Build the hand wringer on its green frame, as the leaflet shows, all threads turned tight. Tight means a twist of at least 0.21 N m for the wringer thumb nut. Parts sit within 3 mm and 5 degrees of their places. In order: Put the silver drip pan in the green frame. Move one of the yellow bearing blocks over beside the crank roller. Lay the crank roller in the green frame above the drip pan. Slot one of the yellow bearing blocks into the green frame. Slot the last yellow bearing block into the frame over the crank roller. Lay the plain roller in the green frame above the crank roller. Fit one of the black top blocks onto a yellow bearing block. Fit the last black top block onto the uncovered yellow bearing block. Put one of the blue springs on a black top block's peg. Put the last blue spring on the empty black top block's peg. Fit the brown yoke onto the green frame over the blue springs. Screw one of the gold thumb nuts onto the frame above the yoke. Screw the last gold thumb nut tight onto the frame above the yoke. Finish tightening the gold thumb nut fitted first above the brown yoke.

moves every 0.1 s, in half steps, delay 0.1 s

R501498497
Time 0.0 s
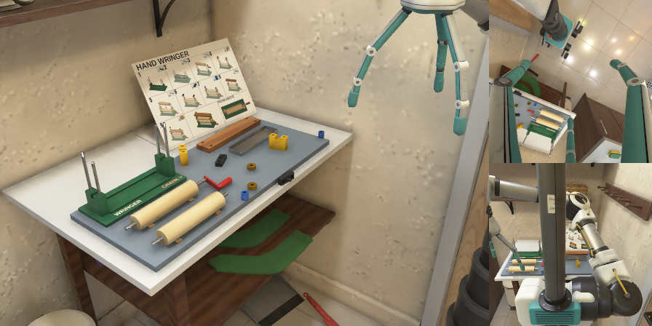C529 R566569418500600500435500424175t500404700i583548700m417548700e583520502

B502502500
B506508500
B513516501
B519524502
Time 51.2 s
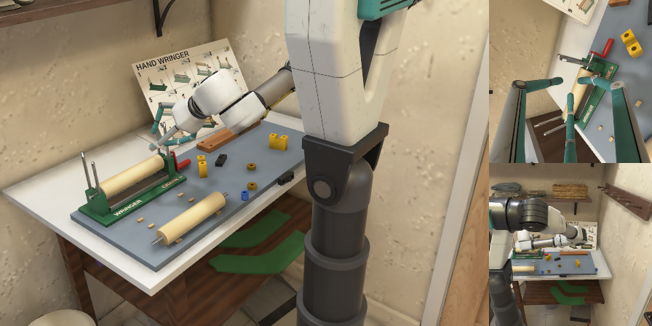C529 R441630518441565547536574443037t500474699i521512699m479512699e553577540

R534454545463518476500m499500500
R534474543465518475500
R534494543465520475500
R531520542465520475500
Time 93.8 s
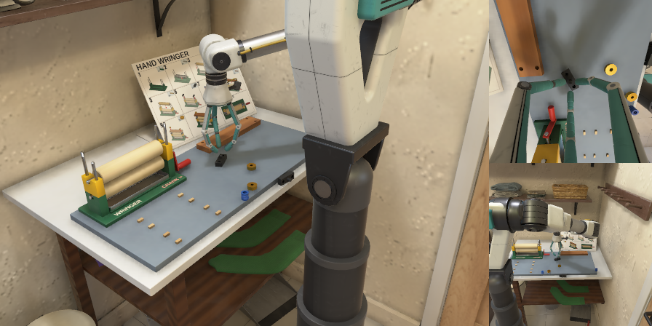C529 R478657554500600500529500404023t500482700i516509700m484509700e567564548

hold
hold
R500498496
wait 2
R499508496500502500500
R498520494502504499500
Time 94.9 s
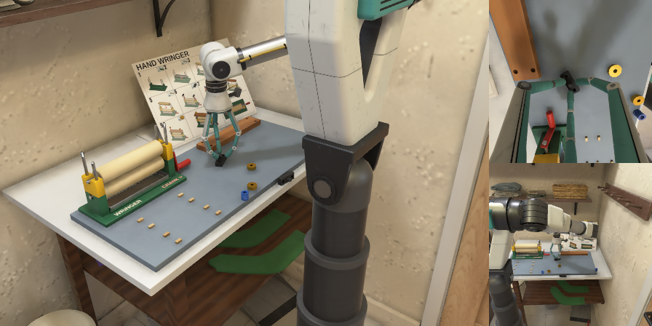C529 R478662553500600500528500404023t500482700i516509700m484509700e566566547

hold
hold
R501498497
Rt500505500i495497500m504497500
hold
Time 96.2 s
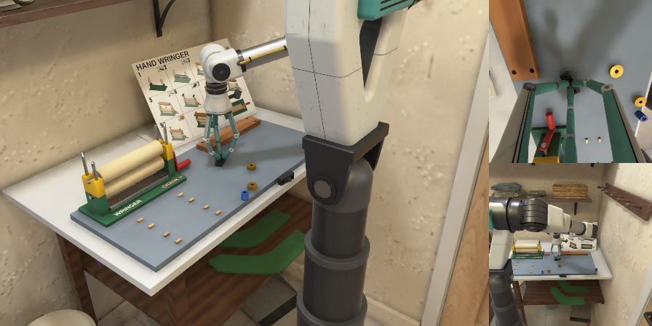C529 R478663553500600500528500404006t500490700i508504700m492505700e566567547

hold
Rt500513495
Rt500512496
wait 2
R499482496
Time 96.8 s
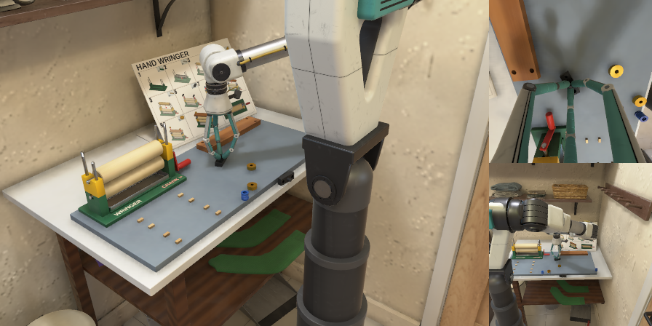C529 R478663553500600500528500404004t500492699i507504699m492505699e566567547

R495464493500504500500
R486440486501510502500e498476511
R476422477500520500500
R461404466500530500500
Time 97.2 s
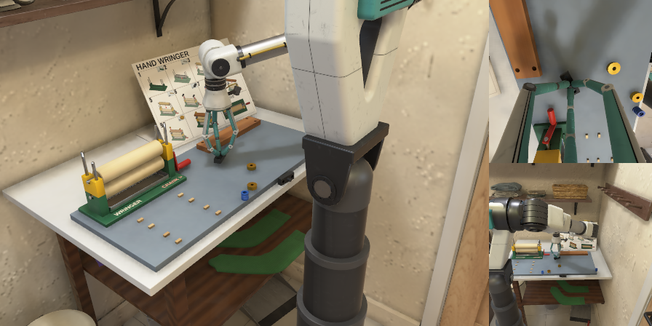C529 R477659553500600500526500403004t500492699i507504699m492505699e566565548

R449392455500538500500
R442386449500544500500
R441382446500546500500
R441382446499548498500
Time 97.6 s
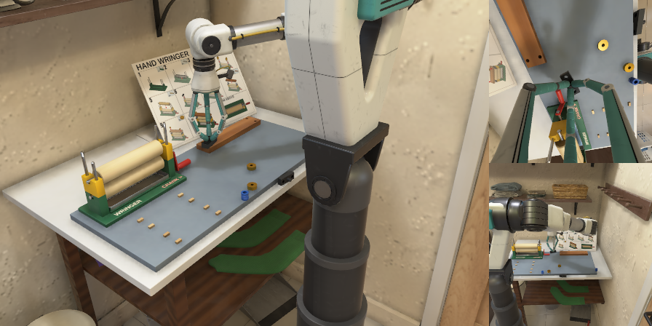C529 R469642547500600501506501400004t500492699i507504699m492505699e561561549

R439384446500548500500
R441394446500546500500
R444408449500544500500
R446430450500542500500
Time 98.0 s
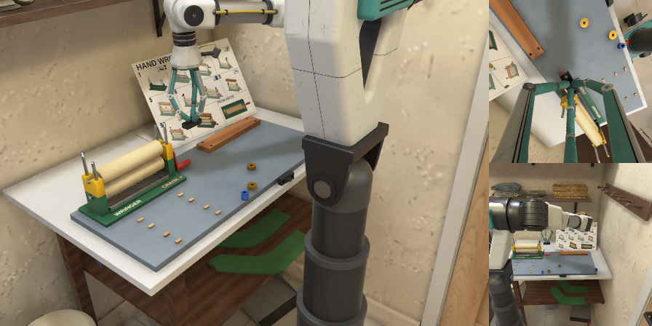C529 R459623538500600501479501402004t500492699i507504699m492504699e550558549

R447452452500542500500
R444472449498542501500
R441484448500544500500
R439490446500546500500e435496476
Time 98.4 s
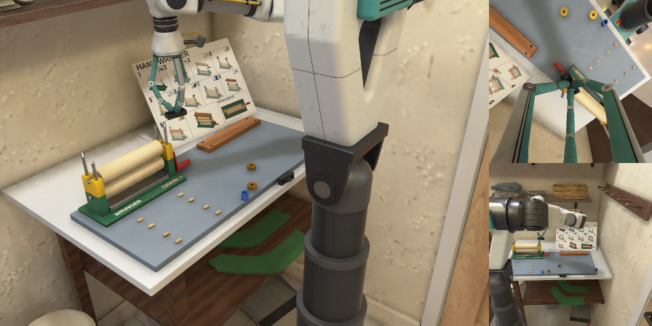C529 R451615531500600501458501409004t500492699i507504699m492504699e539556547

R438494445500548500500e437476481
R438494445500548500500e436478478
R438494445500548500500e436486473
R438494445501548502500
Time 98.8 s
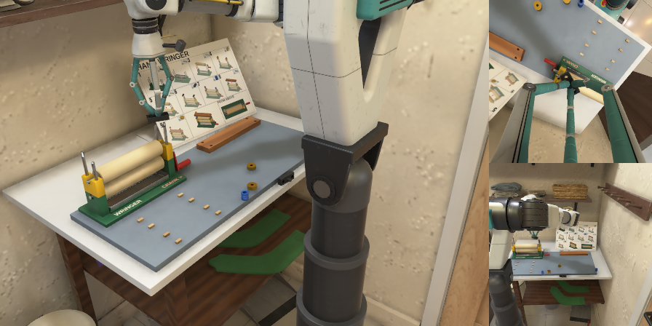C529 R441613522500600500435500424004t500492699i507504699m492504699e527554543

R438492445501548502500i481491492
R438492445501548502500
R438492445501548502500
R437494443500548500500
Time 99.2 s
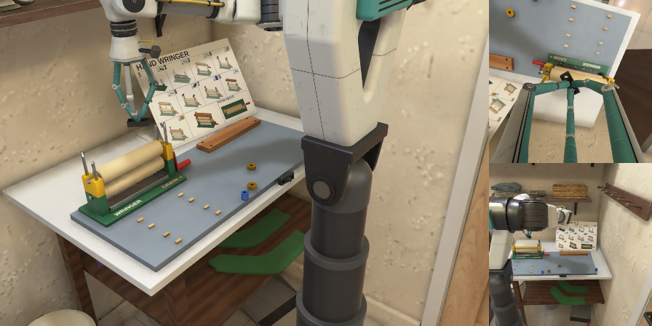C529 R429612513500600500415500448004t500492699i507504700m492504699e516554536

R437494443500548500500
R438494445500548500500
R438494445501550502500
R440494444501550502500
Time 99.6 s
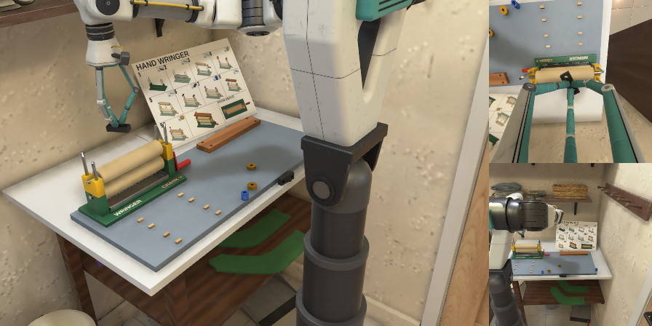C529 R418612504501600500404501473004t500492699i507504700m492504699e505554527

R440494444501548502500
R444494449501542502500
R451496457501538502500
R466502468501528502500
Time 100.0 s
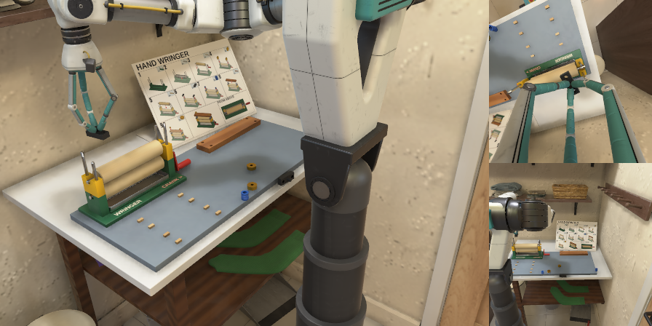C529 R408611495500600500400500501004t500492699i507504700m492504699e495554517

R479508478501518502500t500511496i482490491m518491492
R489508487
R495506493500504500500
hold
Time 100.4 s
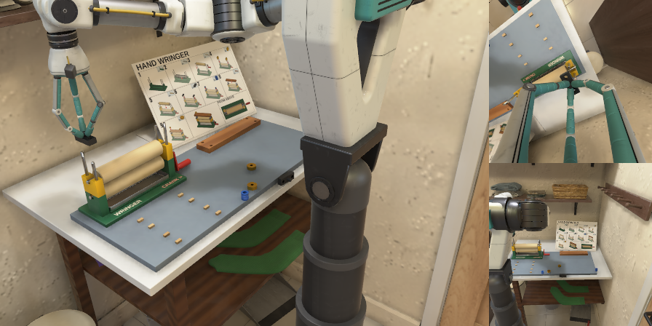C529 R403612491500600500401500514004t500492699i507504699m492505699e492554512

hold
hold
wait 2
R503504490498500501500
R504512481496500501500
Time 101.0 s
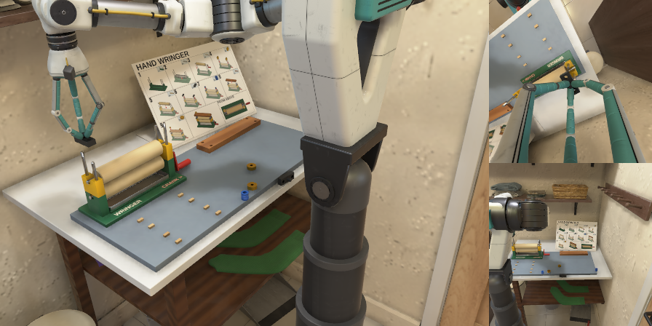C529 R403613491500600500401500515004t500492699i507504699m492505699e491554512

R504522481495500504500
R503526486e505512502
R503526492
R502522495
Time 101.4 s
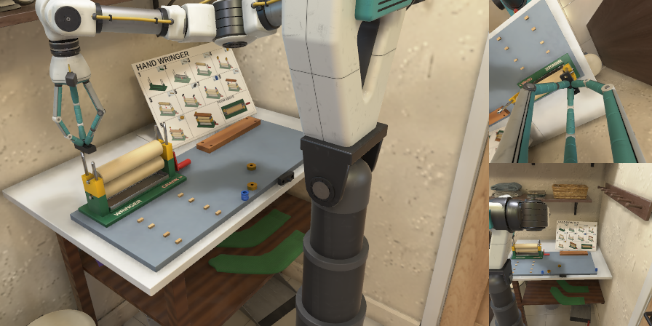C529 R403616488499600498401499515004t500492699i507504699m492505699e493557512

R500520496
R501518497
R501512497
hold
